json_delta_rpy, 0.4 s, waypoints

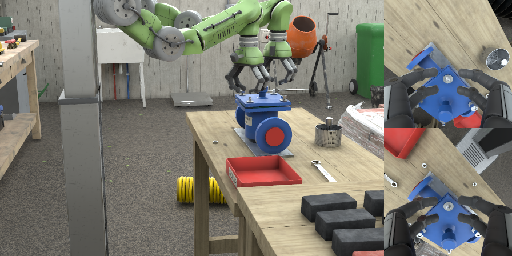R 406 -64 989, 0 0 -100, -70 71 0, 34, tips 18 -25 130, 18 25 131, -18 25 131, -18 -25 131. L 544 74 990, 0 0 -100, 74 -67 0, 34, tips 18 25 130, 18 -25 131, -18 -25 130, -18 25 131. Base. Camera 0 -1634 1315, 14 95 -26, 99 -14 -1

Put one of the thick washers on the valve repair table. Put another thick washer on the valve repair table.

{"right": {"position": {"x": -1.0, "y": 0.7, "z": -33.4}, "rotation": {"roll": 0.4, "pitch": -0.2, "yaw": 0.0}, "thumb": {"thumb_x": 0.0, "thumb_y": -0.1, "thumb_z": 0.0}, "index": {"index_x": 0.0, "index_y": 0.1, "index_z": -0.1}, "middle": {"middle_x": 0.0, "middle_y": 0.1, "middle_z": -0.1}, "ring": {"ring_x": 0.0, "ring_y": -0.1, "ring_z": -0.1}}, "left": {"position": {"x": -1.2, "y": -0.7, "z": -33.9}, "thumb": {"thumb_x": 0.0, "thumb_y": 0.1, "thumb_z": 0.0}, "index": {"index_x": 0.0, "index_y": -0.1, "index_z": -0.1}, "middle": {"middle_x": 0.0, "middle_y": -0.1, "middle_z": -0.1}, "ring": {"ring_x": 0.0, "ring_y": 0.1, "ring_z": -0.1}}, "base": {"forward": -0.2, "left": 0.1, "turn_left": 0.0}}
